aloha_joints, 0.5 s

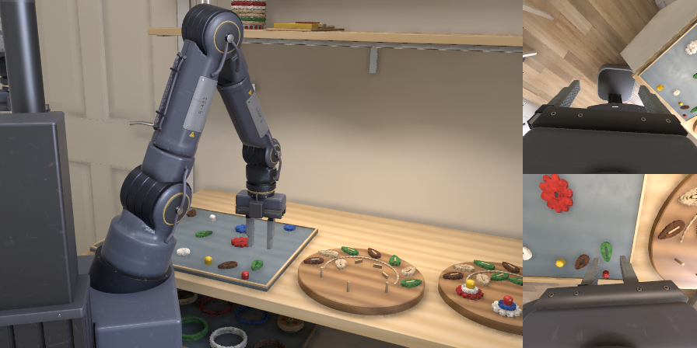R joints 49 0 -12 131 -18 33 -19, 174 -443 75, 0 0 -100, -49 -87 0, 36. L joints -31 20 -7 88 -16 81 28, 431 112 291, 0 0 -100, 0 -100 0, 110. Torso joints 492. Base. Camera -940 -178 582, 93 -22 -28, -23 -97 2
[-0.534, 0.343, -0.117, 1.537, -0.283, 1.418, 0.486, 1.00, 0.859, 0.000, -0.211, 2.282, -0.312, 0.569, -0.325, 0.33, 0.492, 0.000, 0.000, 0.000]

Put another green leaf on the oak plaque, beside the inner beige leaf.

[-0.533, 0.342, -0.117, 1.538, -0.283, 1.418, 0.486, 1.00, 0.851, 0.053, -0.208, 2.312, -0.338, 0.496, -0.266, 0.33, 0.492, 0.000, 0.000, 0.000]
